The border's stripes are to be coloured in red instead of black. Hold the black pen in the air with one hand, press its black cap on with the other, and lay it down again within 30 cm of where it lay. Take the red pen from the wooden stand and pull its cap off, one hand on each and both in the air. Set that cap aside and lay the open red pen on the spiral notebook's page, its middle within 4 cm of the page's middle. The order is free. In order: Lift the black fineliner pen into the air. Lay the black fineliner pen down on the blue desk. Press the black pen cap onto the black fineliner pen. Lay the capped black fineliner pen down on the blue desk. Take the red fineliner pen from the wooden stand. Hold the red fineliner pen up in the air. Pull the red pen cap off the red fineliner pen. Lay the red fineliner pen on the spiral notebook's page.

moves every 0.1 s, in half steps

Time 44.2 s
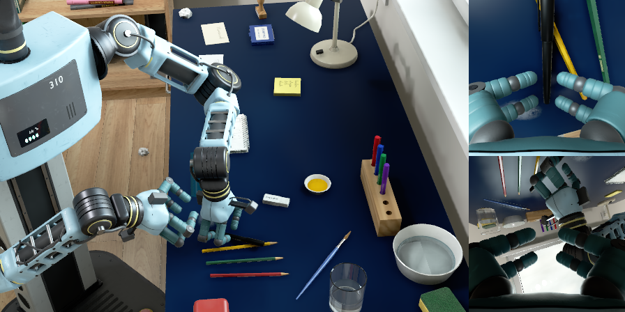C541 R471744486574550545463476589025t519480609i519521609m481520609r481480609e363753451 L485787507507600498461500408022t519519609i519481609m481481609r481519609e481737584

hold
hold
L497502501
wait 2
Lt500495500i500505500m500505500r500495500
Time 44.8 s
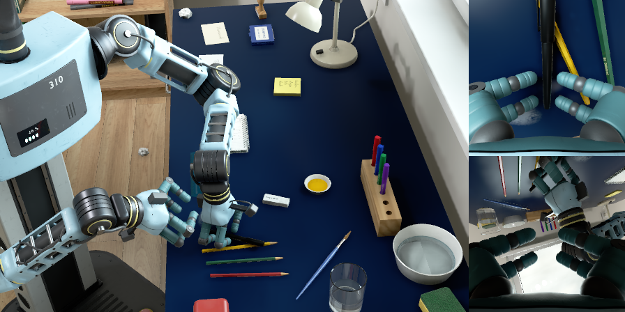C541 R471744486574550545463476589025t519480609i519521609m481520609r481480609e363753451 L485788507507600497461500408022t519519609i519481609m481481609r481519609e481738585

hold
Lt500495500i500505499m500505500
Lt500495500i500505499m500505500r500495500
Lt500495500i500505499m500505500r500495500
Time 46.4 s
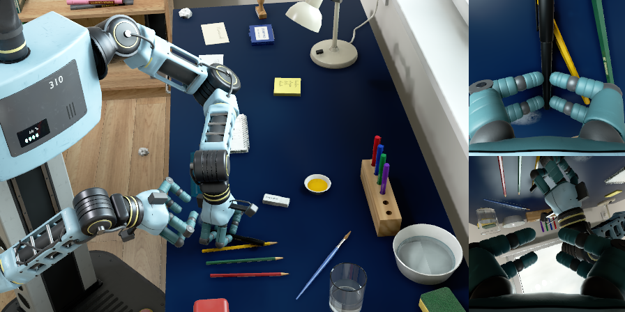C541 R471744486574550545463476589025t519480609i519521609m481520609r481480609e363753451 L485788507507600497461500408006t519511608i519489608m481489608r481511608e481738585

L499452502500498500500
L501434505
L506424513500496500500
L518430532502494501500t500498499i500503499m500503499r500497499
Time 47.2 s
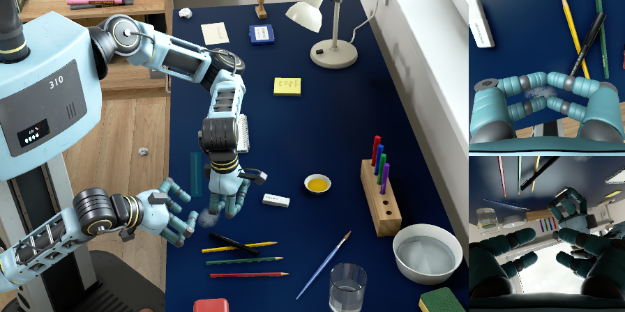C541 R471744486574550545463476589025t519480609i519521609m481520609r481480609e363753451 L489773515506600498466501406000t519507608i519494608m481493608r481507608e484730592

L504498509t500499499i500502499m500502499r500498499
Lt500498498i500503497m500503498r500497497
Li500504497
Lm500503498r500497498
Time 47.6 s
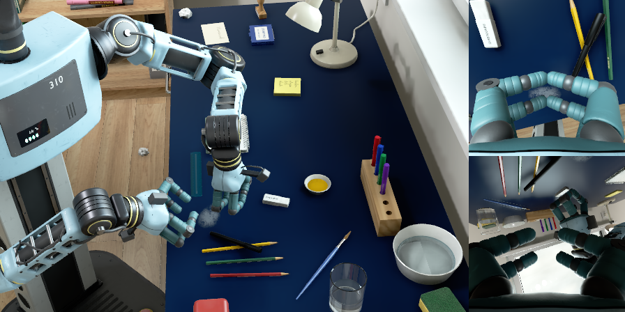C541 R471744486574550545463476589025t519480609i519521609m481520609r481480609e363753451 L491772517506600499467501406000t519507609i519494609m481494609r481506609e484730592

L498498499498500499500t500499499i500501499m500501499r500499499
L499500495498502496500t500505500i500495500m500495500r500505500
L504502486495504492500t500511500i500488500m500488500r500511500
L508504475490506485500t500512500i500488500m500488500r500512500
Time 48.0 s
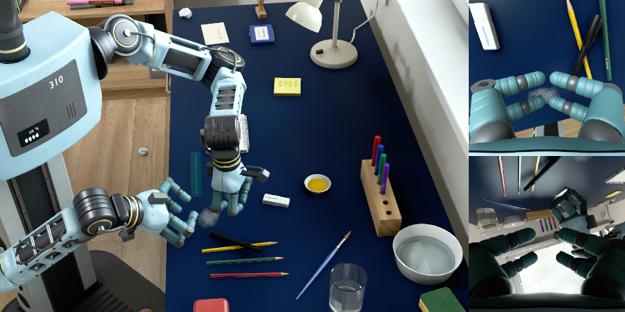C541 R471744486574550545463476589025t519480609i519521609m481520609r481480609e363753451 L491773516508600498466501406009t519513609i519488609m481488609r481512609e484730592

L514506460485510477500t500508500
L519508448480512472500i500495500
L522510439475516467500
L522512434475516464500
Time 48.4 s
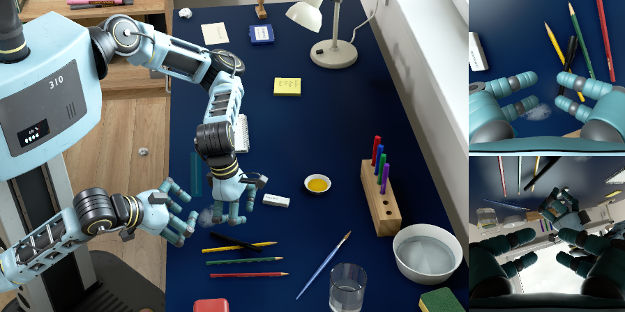C541 R471744486574550545463476589025t519480609i519521609m481520609r481480609e363753451 L495774507522597487459497409021t519519609i519481609m481481609r481519609e484731591

L522514434475516464500
L522518439476516465500
L518526450480514472500
L512534463484510476500
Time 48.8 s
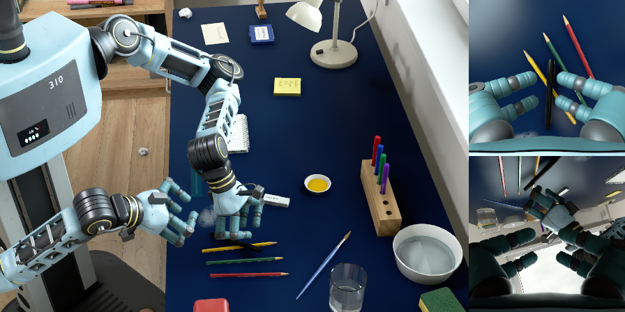C541 R471744486574550545463476589025t519480609i519521609m481520609r481480609e363753451 L499777498536589474451494413022t519519609i519481609m481481609r481519609e483734589

L507538476
L503538488493504491500
L500532496
L498524499
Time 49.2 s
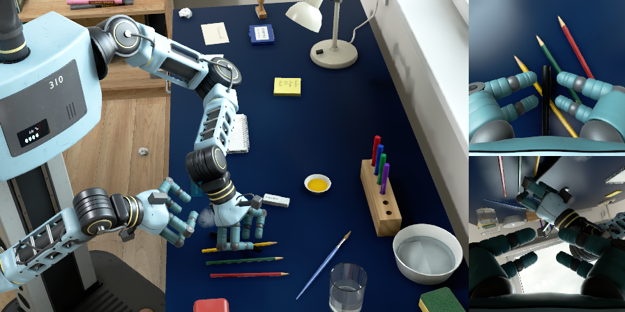C541 R471744486574550545463476589025t519480609i519521609m481520609r481480609e363753451 L500783496540587470449493414022t519519609i519481609m481481609r481519609e482736588

hold
hold
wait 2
Lt500495500i500505500m500505500r500495500
hold
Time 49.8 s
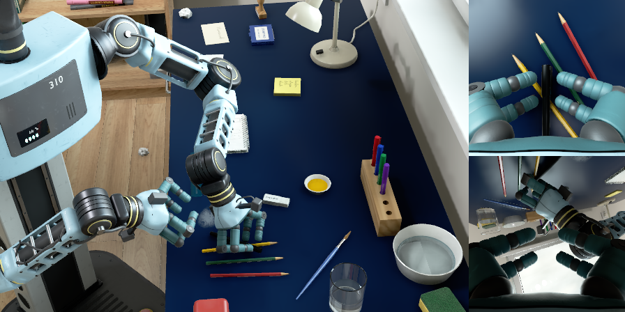C541 R471744486574550545463476589025t519480609i519521609m481520609r481480609e363753451 L499784495540587469449493414020t519518609i519481609m481482609r481519609e481736589

Lt500495500i500505500m500505500r500495500
Lt500495500i500505500m500505500r500495500
Lt500495500i500505500m500505500r500495500
Lt500495500i500505500m500505500r500495500
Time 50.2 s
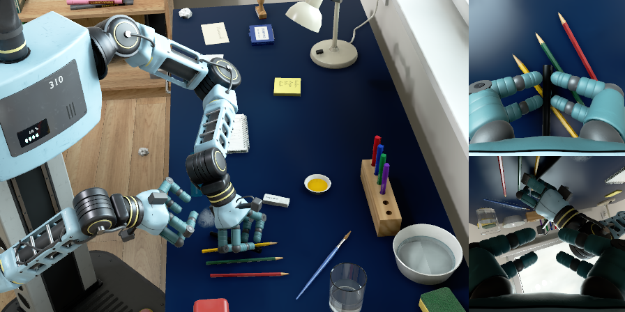C541 R471744486574550545463476589025t519480609i519521609m481520609r481480609e363753451 L500784495540586469449493414007t519511609i519488609m481488609r481513610e481736589

Lt500495500i500505500m500501500r500499500
Lt500495500i500505500m500500499r500500499
Lt500496500i500505500
Lt500500499i500501499m500503498r500497498
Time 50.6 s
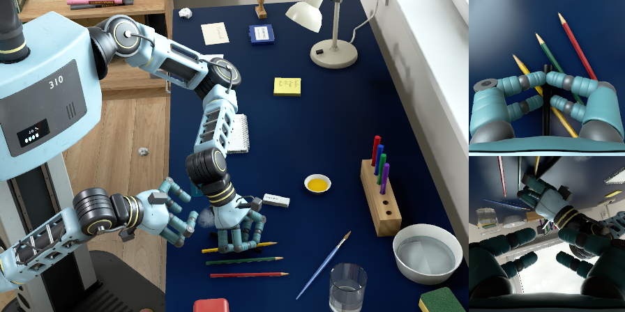C541 R471744486574550545463476589025t519480609i519521609m481520609r481480609e363753451 L500784496540587469449493414000t519506610i519493610m481488609r481512610e481736589

Lt500500498i500501498m500504498r500496498
hold
Lt500499499
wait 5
L499494502
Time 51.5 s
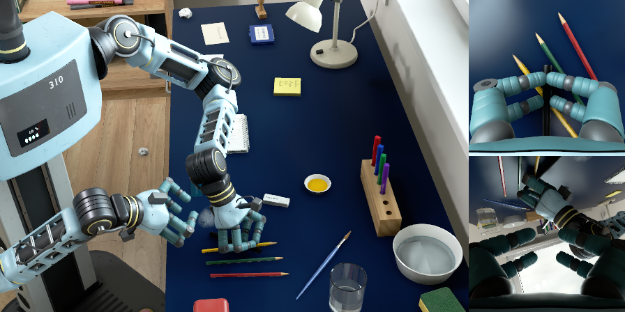C541 R471744486574550545463476589025t519480609i519521609m481520609r481480609e363753451 L500784495540587469449493414000t519506608i519493608m481489609r481511609e481736589

L499486502
L499476502
L499460502
L503444506
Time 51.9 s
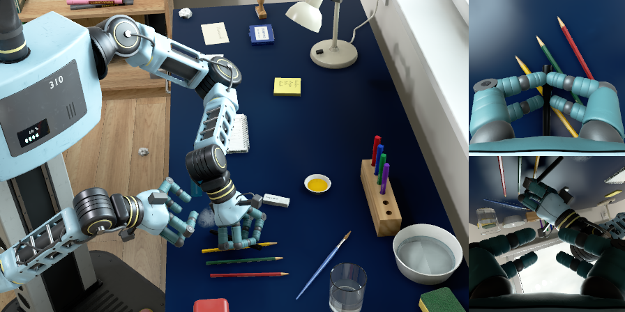C541 R471744486574550545463476589025t519480609i519521609m481520609r481480609e363753451 L500781496540586469449493414000t519506608i519493608m481489609r481511609e482735589

L516436521500498500500
L531436539502496501500
L550452562502494501500
L568468582503492502500
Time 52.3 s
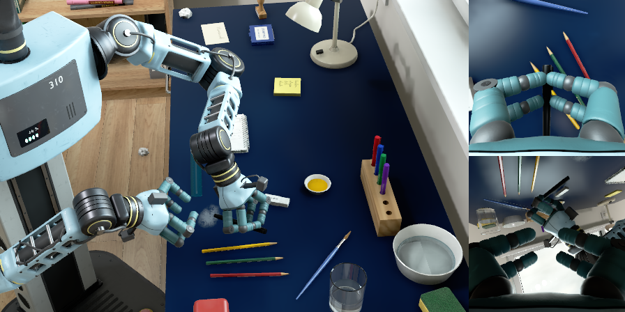C541 R471744486574550545463476589025t519480609i519521609m481520609r481480609e363753451 L504772500540587470450493413000t519506608i519493608m481489609r481511609e484730593

L581488599505490503500
L588498607505490503500
L592502612505490503500
L594504613503490502500
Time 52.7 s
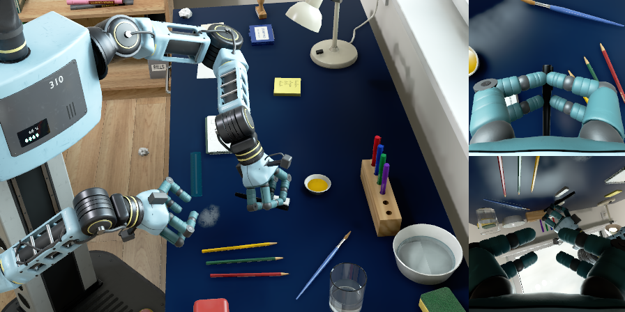C541 R471744486574550545463476589025t519480609i519521609m481520609r481480609e363753451 L517771516540588474455494411000t519506608i519493608m481489609r481511609e484720606

L594504613503490502500
L593504615504490500500
L593504615506490501500
L593504615506490501500
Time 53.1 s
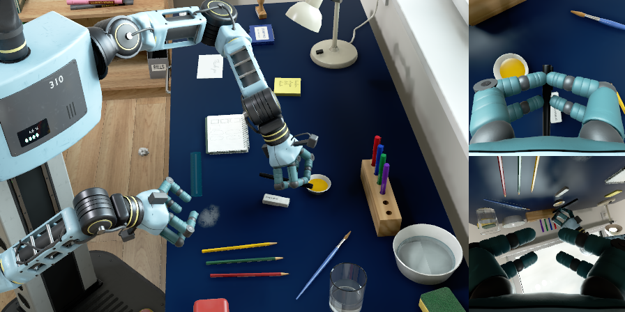C541 R471744486574550545463476589025t519480609i519521609m481520609r481480609e363753451 L532772534540589478460496409000t519506608i519493608m481489609r481511609e481709616

L594504613505490503500
L594504613503490502500
L594504613503490502500
L594504613504488500500
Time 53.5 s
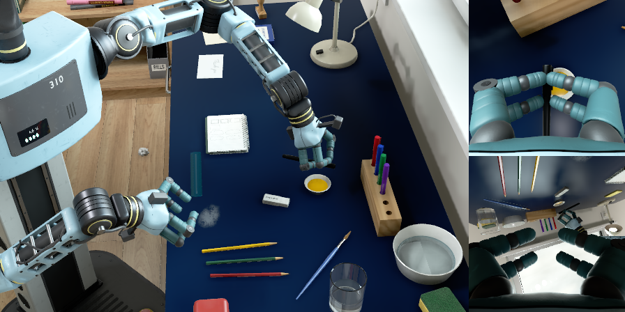C541 R471744486574550545463476589025t519480609i519521609m481520609r481480609e363753451 L547773552539590482464497407000t519506608i519493608m481489609r481511609e479703620

L590506611504488500500
L587508609506490501500
L576516596504492500500
L563524579504494500500
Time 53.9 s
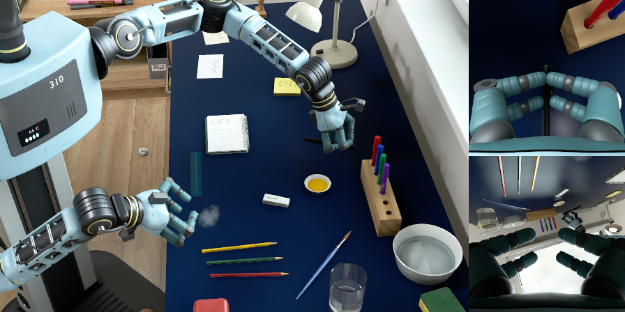C541 R471744486574550545463476589025t519480609i519521609m481520609r481480609e363753451 L562775569539591486470499405000t519506608i519493608m481489609r481511609e479704619

L542536555503494499500
L525546533
L511548516
L501544505
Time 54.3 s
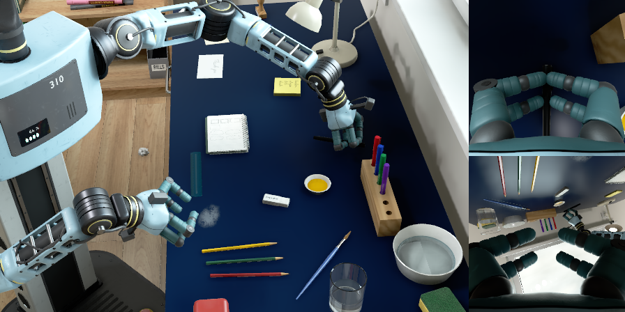C541 R471744486574550545463476589025t519480609i519521609m481520609r481480609e363753451 L568781577539591488472499404000t519506608i519493608m481489609r481511609e481709617

L499532502
L496522500
hold
hold
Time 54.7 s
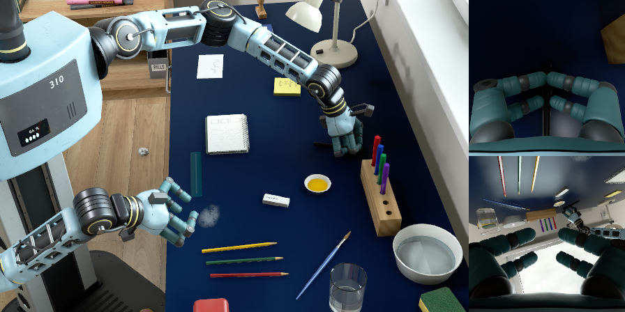C541 R471744486574550545463476589025t519480609i519521609m481520609r481480609e363753451 L568786577539591488472500404000t519506608i519493608m481489609r481511609e481711616

hold
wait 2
Lt500501500i500500499m500502499r500498499
Lt500507501i500494501m500497500r500503500
Lt500513501i500488501m500491500r500509500
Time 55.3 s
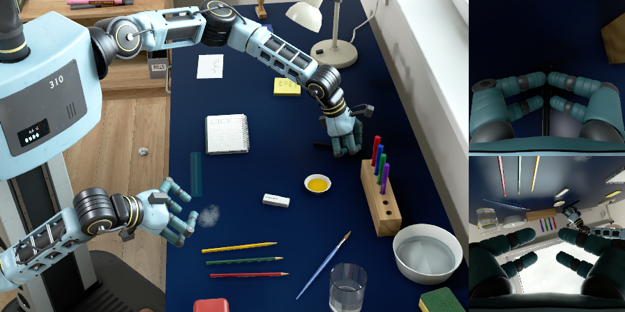C541 R471744486574550545463476589025t519480609i519521609m481520609r481480609e363753451 L568786577539591488472500404004t519510609i519490608m481488609r481512609e481711616

L497500501500500500500t500514501i500486501m500490500r500510500
Lm500490500r500510500
Lm500492500r500508500
Lm500493501r500506501
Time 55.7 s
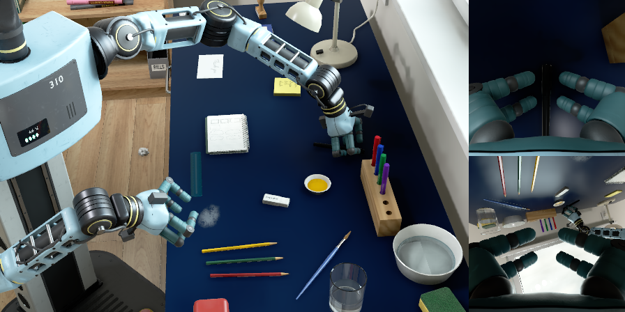C541 R471744486574550545463476589025t519480609i519521609m481520609r481480609e363753451 L567786577539591488472500404027t519522610i519478609m481478608r481522608e481711616

Lr500505501
L498496499
R502502501 L498492499m500498501r500502501
R508506502 L498478499m500499501
R517510503501502503500 L498460499m500501501r500499501
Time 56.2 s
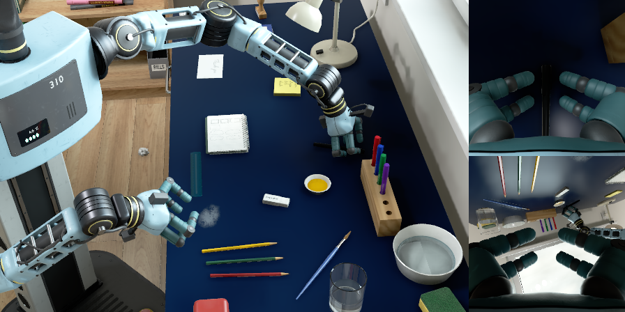C541 R471745486574550545463476589025t519480609i519521609m481520609r481480609e364753452 L568786577539591489472500404028t519522610i519478609m481475609r481525609e481711616

R525516505501502505500 L500438493500502500500m500502500r500497500
R535522507501504505500 L502420485500506500500m500503500
R542526508502504508500 L504410470499512497500
R546528509502506508500 L509406454498516496500
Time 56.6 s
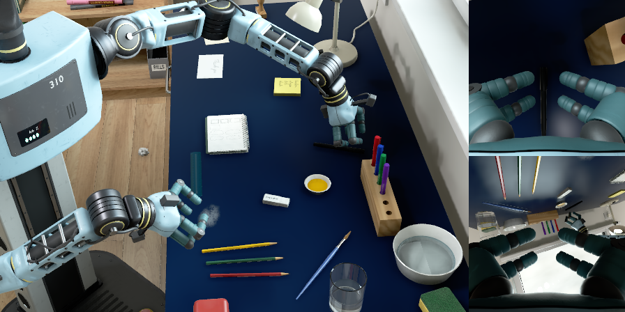C541 R477748487573552544465474590025t519480609i519521609m481520609r481480609e368752453 L568775575539591488470500405028t519522610i519478609m481477609r481523609e481707617

R548532510502506508500 L510404439498522496500
R549532508502506508500 L512406428498526496500
R550532509502506508500 L513406422499528495500
R548530510 L515408419497528494500
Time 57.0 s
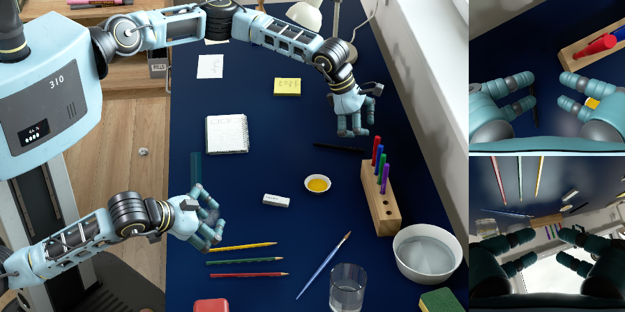C541 R485753488572555543468471590025t519480609i519521609m481520609r481480609e375751456 L570760564539590482458500409028t519522610i519478609m481478609r481522609e483707614

R544528508501506505500 L514414425497526494500
R537524508501504505500 L512424433496524495500
R529518506501504505500 L507440448498518496500
R520512505 L505458464498512496500
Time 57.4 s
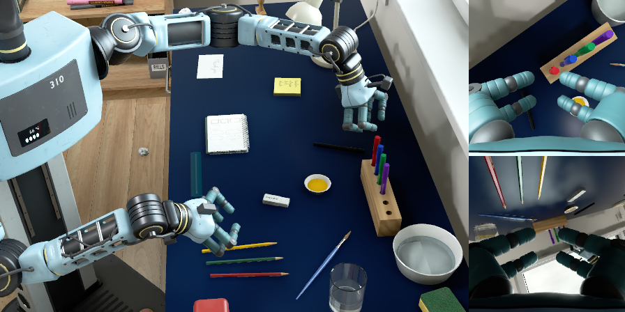C541 R492757489571557542471469591025t519480609i519521609m481520609r481480609e380750458 L573748553539589475446500416028t519522610i519478609m481478609r481522609e487709607

L501474479499508497500
hold
hold
hold
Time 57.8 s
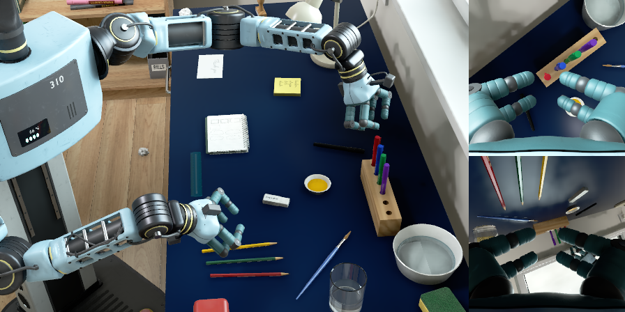C541 R493758490570558541472469591025t519480609i519521609m481520609r481480609e381749459 L573745551539588473443500418028t519522610i519478609m481478609r481522609e488709605

L498498499
hold
hold
L497502501
L497508501
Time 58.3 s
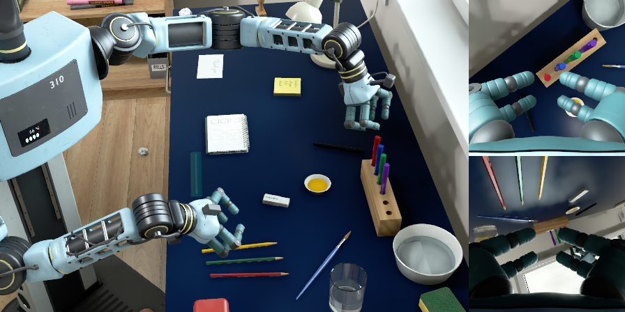C541 R493758490570558541472469591025t519480609i519521609m481520609r481480609e381749459 L573745550539588473443500418028t519522610i519478609m481478609r481522609e488710605

L496520500
L496534500
L496546500
L497554501
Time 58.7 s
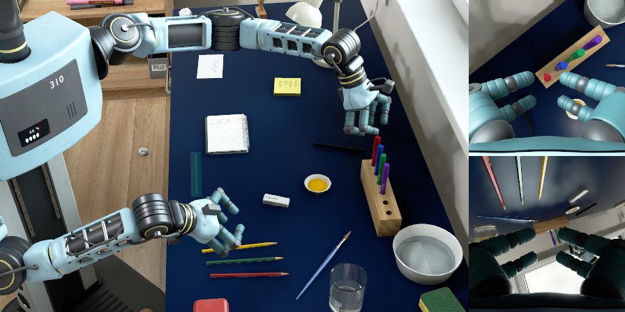C541 R493758490570558541472469591025t519480609i519521609m481520609r481480609e381749459 L573750550539588473443500418028t519522610i519478609m481478609r481522609e487711605

L497554501
L496550500
L496538500
L496526500
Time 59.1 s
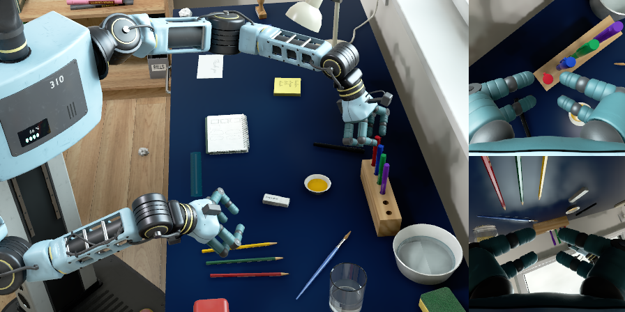C541 R493758490570558541472469591025t519480609i519521609m481520609r481480609e381749459 L573758551539588473443500418028t519522610i519478609m481478609r481522609e487713606

hold
hold
hold
hold
Lt500494500i500505500m500505500r500495500
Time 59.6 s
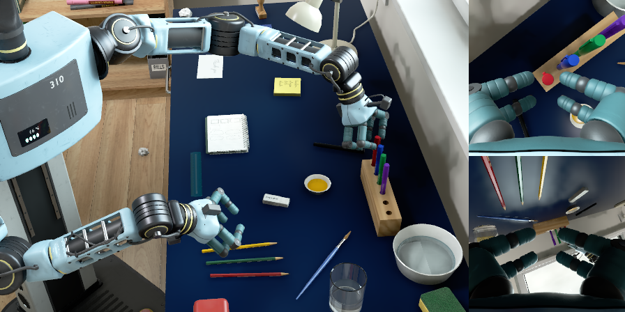C541 R493758490570558541472469591025t519480609i519521609m481520609r481480609e381749459 L573760551539588473443500418028t519522610i519478609m481478609r481522609e486713606

hold
Li500505500m500505500r500495500
Lt500494500i500505500m500505500r500495500
Lt500495500i500505500m500505500r500495500
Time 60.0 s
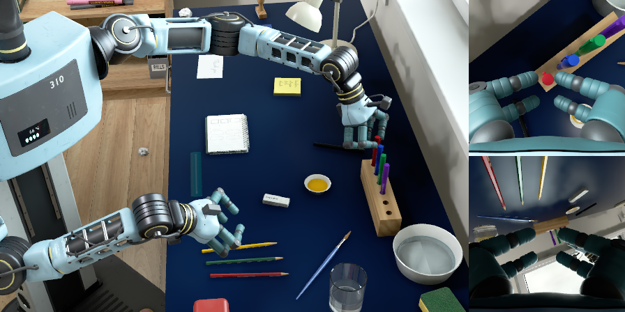C541 R493758490570558541472469591025t519480609i519521609m481520609r481480609e381749459 L573760551539588473443500418016t519516610i519483609m481483609r481517609e486713606

Lt500494500i500505500m500505500r500495500
Lt500494500i500505500m500505500r500495500
Lt500500499i500500499m500505500r500495500
Li500500499m500505500r500495500
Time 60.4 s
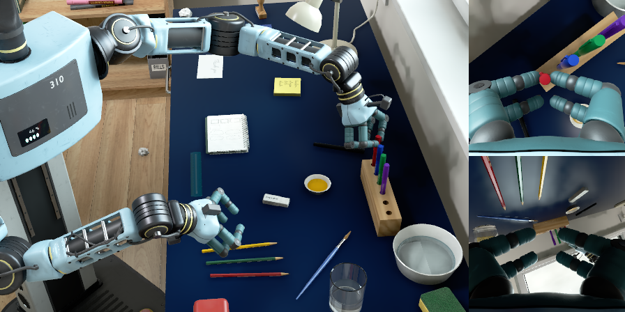C541 R493758490570558541472469591025t519480609i519521609m481520609r481480609e381749459 L573760551539588473443500418009t519511610i519486610m481489609r481511609e486713606

Lm500505500r500495500
Lm500505500r500495500
Lt500498499i500503499m500501499r500499499
Lt500495497i500506496m500504496r500496496
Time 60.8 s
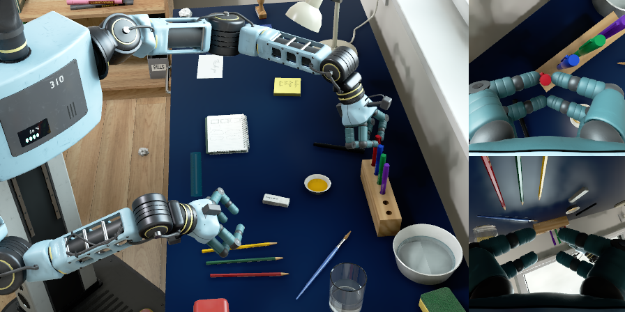C541 R493758490570558541472469591025t519480609i519521609m481520609r481480609e381749459 L573760551539588473443500418011t519512609i519486609m481493610r481507610e486713606

Lt500493495i500510493m500507492r500493492
Li500510493m500508493r500492493
Lt500494496m500508494r500492494
Lt500494497
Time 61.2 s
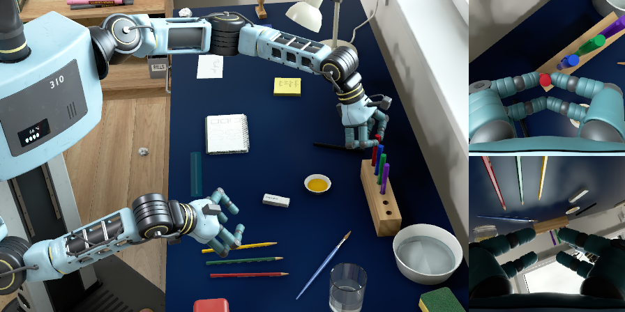C541 R493758490570558541472469591025t519480609i519521609m481520609r481480609e381749459 L573760551539588473443500418007t519510608i519487608m481495607r481506607e486713606

hold
hold
hold
R498498499t500499500i500501500m500501500r500499500 L497494501
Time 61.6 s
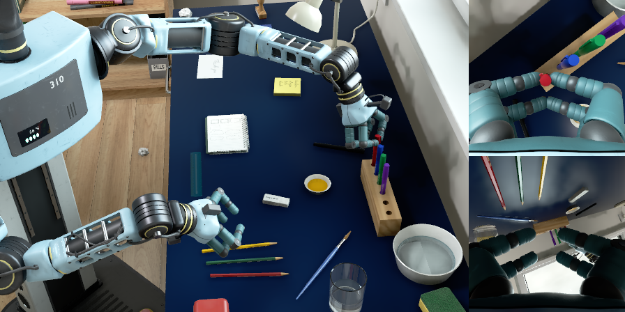C541 R493758490570558541472469591025t519480609i519521609m481520609r481480609e381749459 L573760551539588473443500418007t519510608i519487608m481495607r481506607e486713606

R498496499 L497484501
R500490500500502496500 L497466501
R500484500501502494500m500501500 L497444498
R501476498501504491500 L497420498
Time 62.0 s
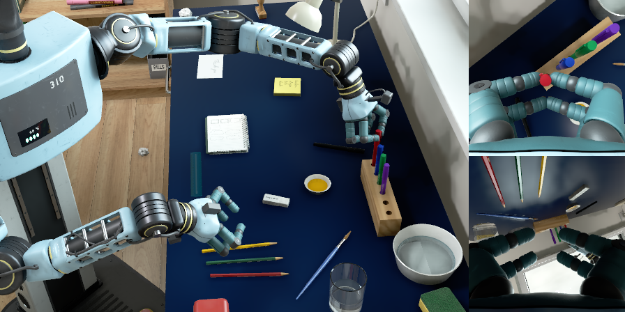C541 R494757490572556541473469591026t519479609i519521609m481521609r481479609e381749459 L573755550539588473443500418007t519510608i519487608m481495607r481506607e487712606

R501472498502504489500 L493404496
R504468498503504488500 L482402487501502503500
R504466498503504488500 L469412475500506507500
R504466498503504488500 L450432454502510513500
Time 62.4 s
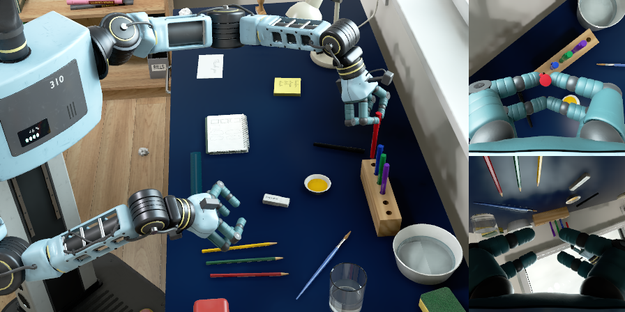C541 R495752489576551540473470591026t519479609i519521609m481521609r481479609e381749459 L571741548537589473442499419007t519510608i519487608m481495607r481506607e488709605

R503466499501504487500 L433452437502514517500
R503466499501504487500 L416470422502518520500
R503466499501504487500 L405480414503520523500
R504468498503504488500e503504511 L400486409502522524500
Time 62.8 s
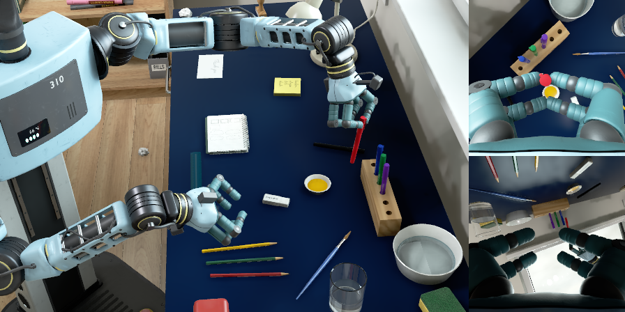C541 R496747489580546538473471592026t519479609i519521609m481521609r481479609e381750459 L558736536525593471435494424007t519510608i519487608m481495607r481506607e490708601

R505472499502504489500 L397490407501522526500
R509482501502504492500 L398490405501522526500
R511490504501502494500 L397490407501522526500
R512498507 L398490405501522526500
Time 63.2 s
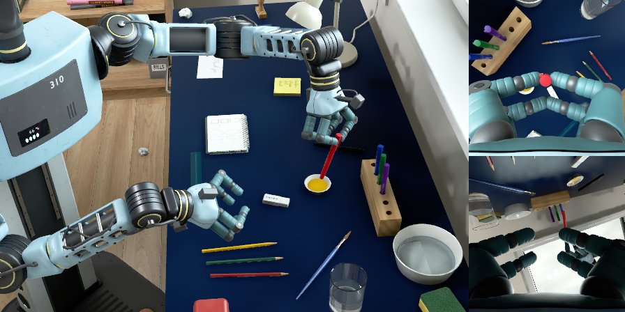C541 R497744489583542538473471592026t519479609i519521609m481521609r481479609e381750461 L542735522508595470428485432007t519510608i519487608m481495607r481506607e492710594

R512502507 L397490407499522525500
R514504508 L397490407499522525500
R514506508 L399490408497522524500
R514508508 L400490409497522524500
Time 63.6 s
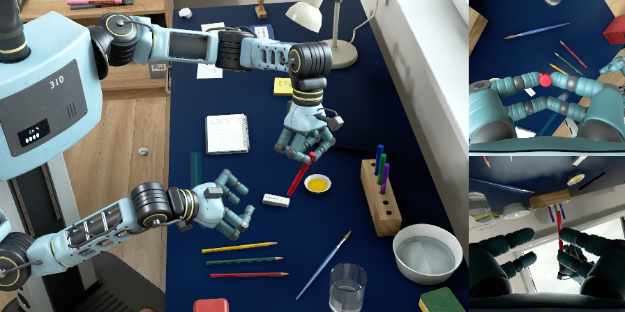C541 R500745491583542538473471592026t519479609i519521609m481521609r481479609e383750462 L526733507492595470423475441007t519510608i519487608m481495607r481506607e493712584

R514508508 L402490410497522524500
R515508506 L411492419498520522500e503498437
R515506506 L425492430498516520500e501494447
R514506508 L445494451499512513500
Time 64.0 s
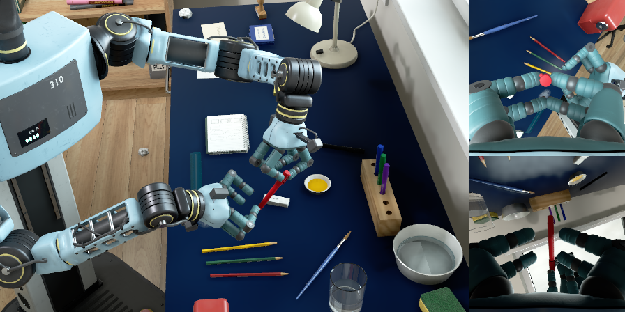C541 R503746492583542538473471592026t519479609i519521609m481521609r481479609e385749463 L513732494478593470421465449007t519510608i519487608m481495607r481506607e494712574

R514506508 L464494470
R514506508 L480496483498504503500
R510504506 L490498494
R507504504 L495498497499500502500
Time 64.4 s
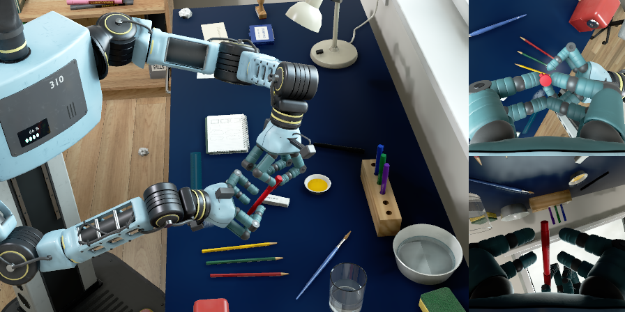C541 R505748493583542538473471592026t519479609i519521609m481521609r481479609e387748464 L510732491475592470421463451007t519510608i519487608m481495607r481506607e494712571

hold
hold
L497498501
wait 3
R498500499t500505500i500495500m500495500r500505500
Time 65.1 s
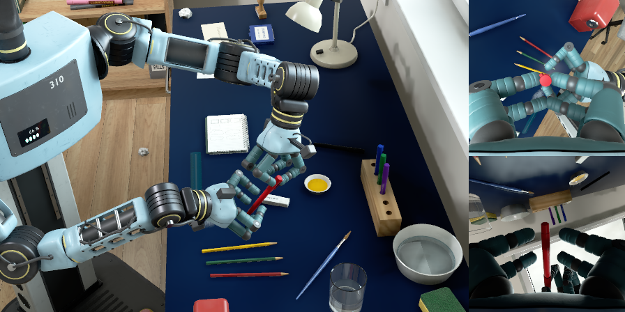C541 R506748493583542538473471592026t519479609i519521609m481521609r481479609e387748465 L510732491475592470421463451007t519510608i519487608m481495607r481506607e494712571

R501500498498500499500
Rt500505500m500495500
Rt500505500i500495500m500495500r500505500
Rt500505500i500495500m500495500r500505500
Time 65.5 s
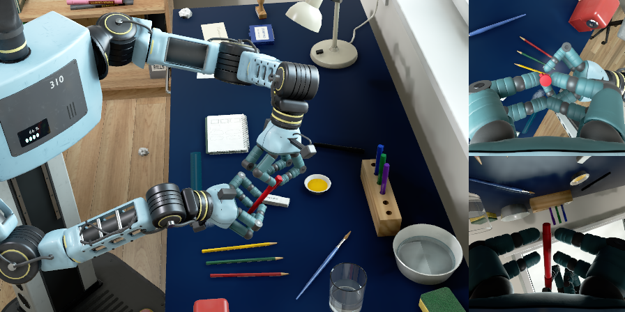C541 R506748493583542537473472592014t519486609i519516609m481515609r481485609e387748465 L510732491475592470421463451007t519510608i519487608m481495607r481506607e494712571

Rt500505500m500495500
Rt500505500i500495500m500495500r500505500
Rt500501500i500495500m500500499r500505500
Rt500499499i500501500m500501499
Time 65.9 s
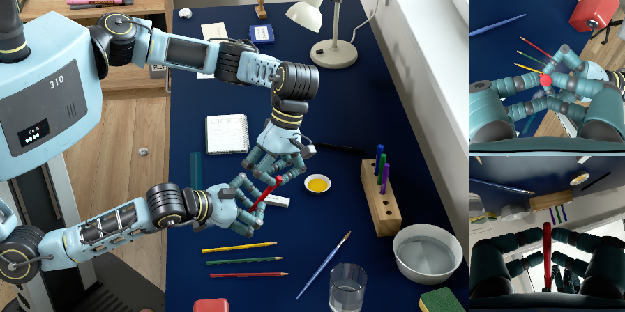C541 R506748493583542537473472592007t519489610i519512610m481513610r481489609e387748465 L510732491475592470421463451007t519510608i519487608m481495607r481506607e494712571

Rt500502498i500499498m500497498r500501499
Rt500504498i500497498m500495498r500502498
Ri500496498
Rt500502499
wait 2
Lt500497498i500505498m500504498r500496498
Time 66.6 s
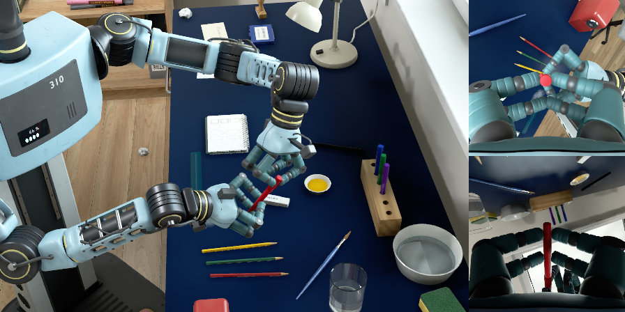C541 R506748493583542537473472592007t519489609i519512609m481512609r481489609e387748465 L510732491475592470421463451007t519510608i519487608m481495607r481506607e494712571

Lt500500499i500500501m500499500r500499500
Lt500502500i500498500m500498500r500502500
Lt500504500i500496499m500496499r500504499
Lt500508500i500492499m500490500r500511500
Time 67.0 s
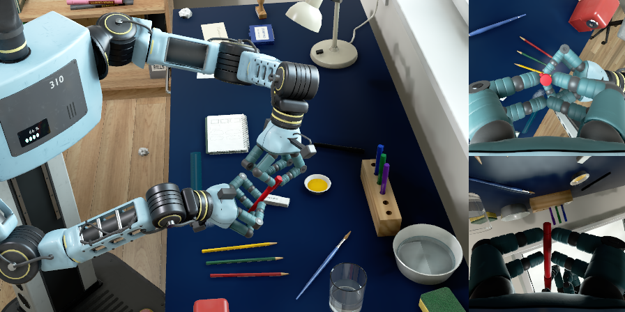C541 R506748493583542537473472592007t519489609i519512609m481512609r481489609e387748465 L510732491475592470421463451011t519513609i519485609m481492607r481507608e494712571

Lt500509500i500491500m500490501r500511501
Lt500505500i500496500m500491501
Li500501500m500495501r500505501
L497500501498500499500i500503501
